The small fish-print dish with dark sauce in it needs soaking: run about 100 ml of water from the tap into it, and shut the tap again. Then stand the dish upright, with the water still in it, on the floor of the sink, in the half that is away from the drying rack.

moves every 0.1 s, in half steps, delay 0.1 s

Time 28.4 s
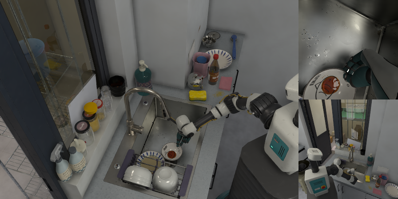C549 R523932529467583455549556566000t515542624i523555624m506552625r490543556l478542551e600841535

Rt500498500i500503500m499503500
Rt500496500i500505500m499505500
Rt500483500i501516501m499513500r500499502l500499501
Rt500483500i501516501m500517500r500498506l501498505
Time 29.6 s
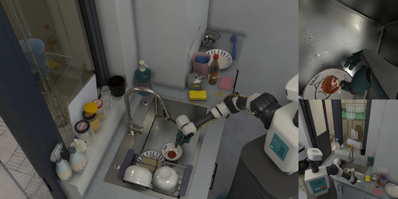C549 R523932529467583455549556566036t515521624i523572625m506572625r490540565l479539559e600841536

R501480504502500499500
R504462507504498499500
R503444508512496498500
R499440503522492497500
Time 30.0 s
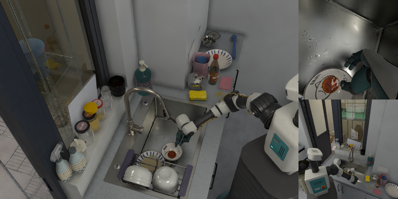C549 R523929530467583456549555567036t515521624i523572625m506572625r490540566l479539560e600839538

R489438498531488498500
R478440493537488498500
R468440486539488502500
R456434477540490505500
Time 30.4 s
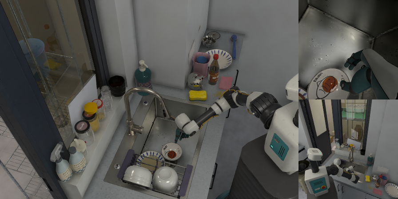C549 R522919531471590469545542579036t515521624i523572625m506572625r490540566l479539560e599837540

R445428464538488506500
R434422451536488507500
R426420445533490504500
R421418449528492501500
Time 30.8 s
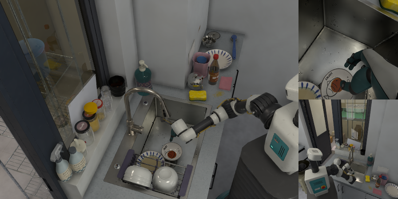C549 R512906526469594489538523590036t515521624i523572625m506572625r490540566l479539560e595847527

R416416459525494498500
R416414470523494499500
R416412478524494496500
R420412481526494495500
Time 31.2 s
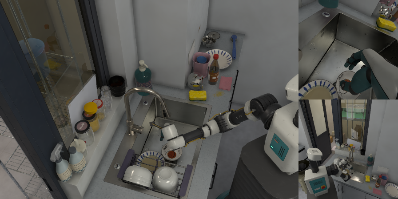C549 R497891519469595504533507594036t515521624i523572625m506572625r490540566l479539560e581853508

R424410482527494493500
R430414482527492493500
R439420483525492493500
R446430485523492492500
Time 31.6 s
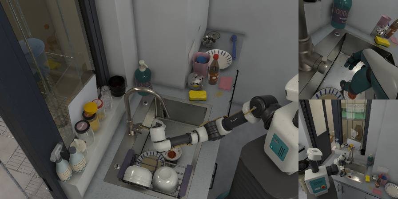C549 R482875516473595518529490595036t515521624i523572625m506572625r490540566l479539560e566848494

R450442490517494494500
R454456495511496496500
R458468500
R465480503
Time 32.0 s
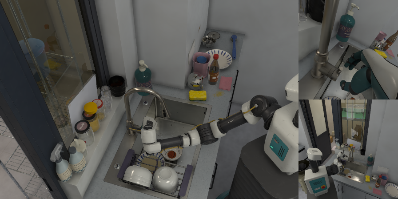C549 R472864515477593528525478594036t515521624i523572625m506572625r490540566l479539560e555841484

R480488503
R494492502503500501500
R502494499
hold
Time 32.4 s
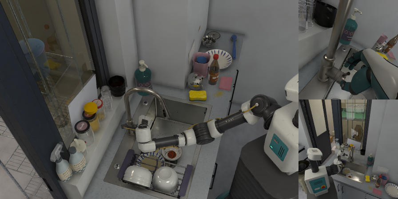C549 R467862515477593529524477594036t515521624i523572625m506572625r490540566l479539560e551836482

hold
Rt500505500i500495500m500495500
hold
Ri500495500m500495500
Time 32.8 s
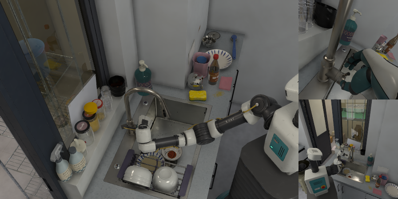C549 R467861515477593530524476594034t515522624i523571625m506571625r490540566l479539560e551836482

Rt500504500i500495500m500495500
Ri500495500m500495500
Rt500504500i500495500m500495500
Rt500504500i500495500m500495500
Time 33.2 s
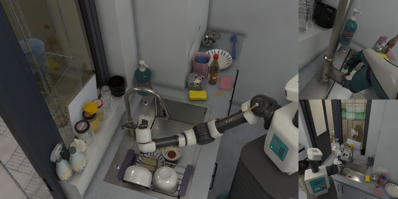C549 R467861515477593530524476594021t515528624i524564626m506564625r490540566l479539560e551836482

Rt500504500i500495500m500495500
Rt500504500i500494500m500498500
Rt500504500i500494500m500501500
Rt500504500i500494500
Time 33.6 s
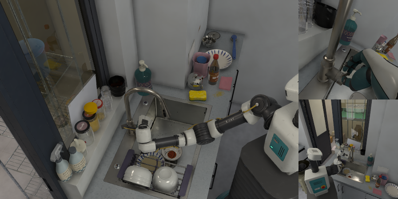C549 R467861515477593530525476594011t515532624i524557626m507560626r490540566l479539560e551836482

Rt500504500i500495500
Rt500504500
Rt500504500
Rt500504500
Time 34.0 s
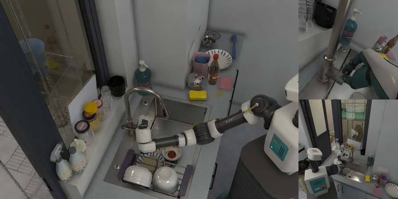C549 R467862515477593530524476594004t515537624i524551626m507561626r490540566l479539560e551836482

Rt500504500
Rt500502499i500496499m500498499
Rt500506497i499494498m500496498r500500498l500500498
R506498498t500504498i499496499m500497499r500500497
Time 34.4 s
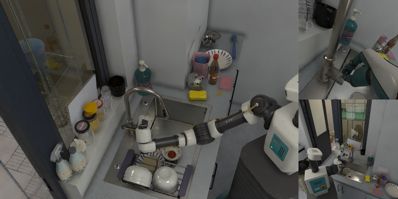C549 R467861515477593530524476594001t515540625i524550626m507561626r490540566l479539560e551836482

R513502495498500501500i499497499r500500497l501500497
R520504491t500505499r500500497
R522506490m499497499r500500497l501501498
R518504492t501506498i499497499l500501498
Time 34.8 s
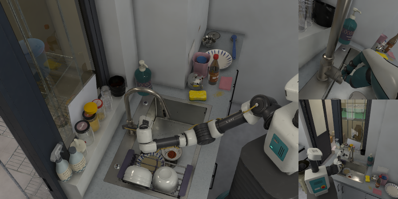C549 R468862515476593529525477594000t515539624i524548625m507560625r490540562l479539556e553838482

Rt501507498m500496499r500501498l500500498
Rr500501498l500500498
Rt501508498i498496499r500501498l500501498
Rm500496498r499501498
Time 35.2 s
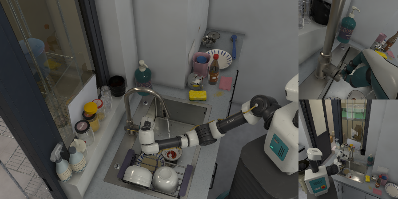C549 R470863514476593529525477594000t515540624i524548625m506560625r490541559l479540554e554840483

Rl500501499
Rr500501498l500501499
hold
hold
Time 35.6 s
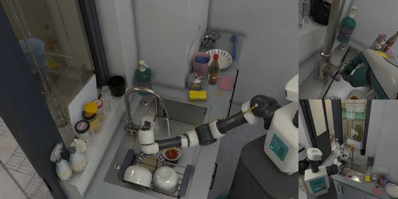C549 R470863514477593529525477594000t515540624i523548625m506560625r490542557l478541552e554840483

hold
Rt501508497i499495498m500495498r499501499l500500499
hold
hold
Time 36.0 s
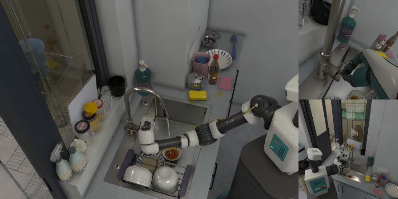C549 R470863514477593529525477594000t515540624i523548625m506560625r490543556l478542551e554840483

Ri499496499m500496499
hold
hold
hold
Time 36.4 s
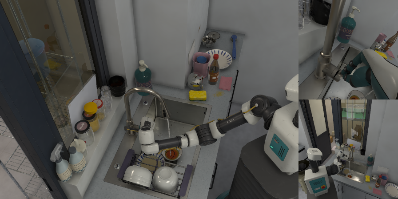C549 R470863514477593529525477594000t515540624i524547625m507560625r490543556l478542551e554840483

hold
hold
hold
hold
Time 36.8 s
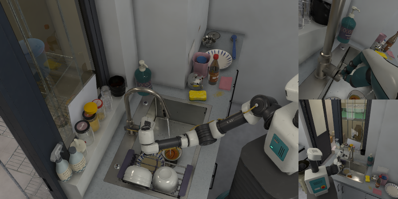C549 R470863514477593529525477594000t515540624i524547625m507560625r490543556l478542551e554840483

hold
hold
hold
hold
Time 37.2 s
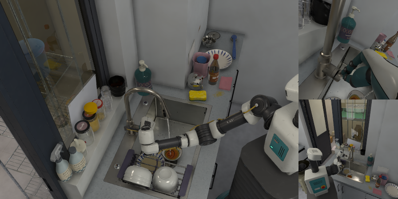C549 R470863514477593529525477594000t515540624i524547625m507560625r490543556l478542551e554840483

hold
hold
R502496499
R496494501
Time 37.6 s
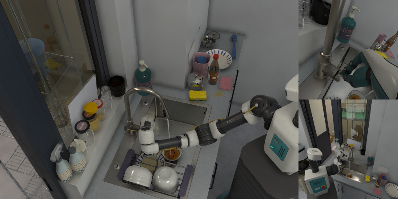C549 R470863514477593529525477594000t515540624i524547625m507560625r490543556l478542551e554840483

R491490505
R487488506
R487490506t501507498
R491492505t502508497
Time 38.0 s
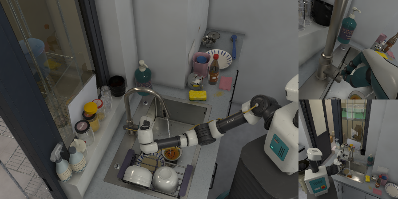C549 R469863514477593529525477594000t514540624i524546624m507560626r490543556l478542551e553838482

hold
R496494501
R496494501
Rt502509497
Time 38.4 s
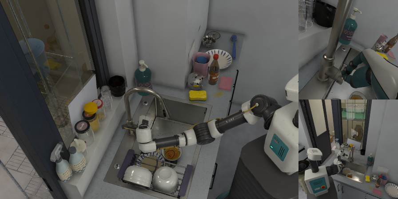C549 R467862515477593529525477594000t514539624i524546624m507560625r490543556l478542551e551837482

Rt502511497i499497499m499495498
Rt503512496i498497499
Ri498497499
R502496499i498496498m500494498
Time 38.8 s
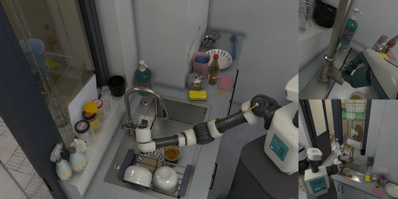C549 R466862515477593529525477594000t514540624i523546624m506560625r490543556l478542551e551836482

hold
hold
R498496501
hold
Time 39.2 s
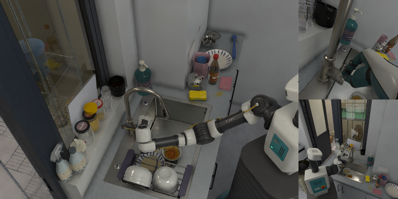C549 R466862515477593529524477594000t514540624i523547624m506560626r490543556l478542551e551836482

hold
R502496499t502511496
Rt502509497i499496498m500495498
Rt502505499i500497499m500497499
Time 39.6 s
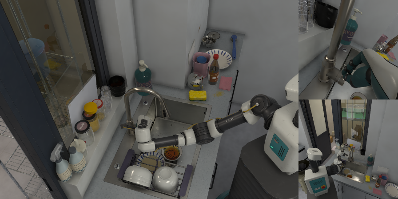C549 R466862516476593529525477594000t514541624i523547624m506560625r490543556l478542551e551836482

Rt502504499i500498499r500499502l501500501
Rl501499502
Rm500497499r500499502l501499502
R504496499r500500502
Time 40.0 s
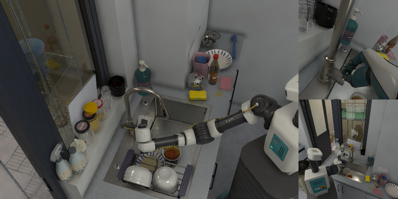C549 R466862516476593529524477594000t514540624i524547624m506560626r490542557l478541552e551836482

Rl500500501
hold
hold
hold
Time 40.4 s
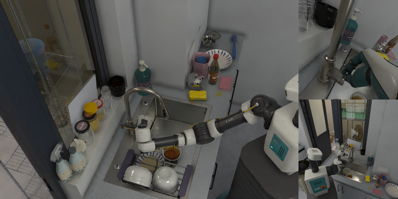C549 R466862516476593529524477594000t515540624i524547624m506560626r490542559l478541554e551836482

R502496499
R500496500
hold
R500496500
